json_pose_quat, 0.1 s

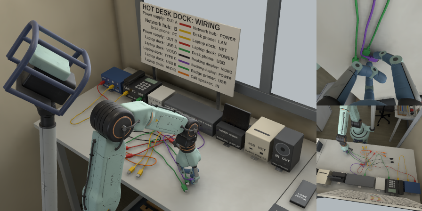R 384 -57 20, -1 -5 -100, 66 -75 4, 29, tips 0 28 102, 17 10 147, -17 10 147. Base. Camera -501 -759 1179, 59 56 -58, 65 -76 -7
{"arm": {"position": [0.384, -0.057, 0.020], "rotation": [0.025, 0.936, 0.351, -0.013], "gripper": 0.029, "thumb": [0.000, 0.028, 0.102], "index": [0.017, 0.010, 0.147], "middle": [-0.017, 0.010, 0.147]}, "base": [0.000, 0.000, 0.000]}

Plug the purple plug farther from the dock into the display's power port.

{"arm": {"position": [0.384, -0.057, 0.017], "rotation": [0.026, 0.937, 0.349, -0.015], "middle": [-0.018, 0.010, 0.147]}}
